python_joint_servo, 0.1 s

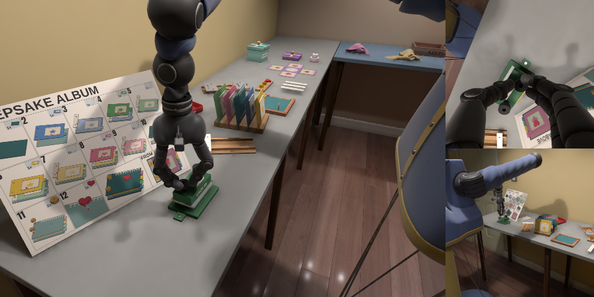R joints 104 9 -108 112 -70 7 163, 603 120 93, 0 0 -100, 87 49 -1, 16, tips 0 -21 176, 15 11 174, -15 23 179. Torso joints 661. Base. Camera 303 552 509, 36 -77 -54, -90 -43 1
arm.servo_j([1.818, 0.150, -1.890, 1.948, -1.225, 0.127, 2.839])
arm.gripper.move(0.016)
arm.move_thumb(0.000, -0.021, 0.176)
arm.move_index(0.015, 0.011, 0.174)
arm.move_middle(-0.015, 0.023, 0.179)
torso.move(0.661)
base.move(0.000, 0.000, 0.000)

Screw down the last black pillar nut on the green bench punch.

arm.servo_j([1.817, 0.152, -1.892, 1.949, -1.224, 0.125, 2.835])
arm.gripper.move(0.023)
arm.move_thumb(0.000, -0.025, 0.176)
arm.move_index(0.015, 0.016, 0.174)
arm.move_middle(-0.015, 0.028, 0.179)
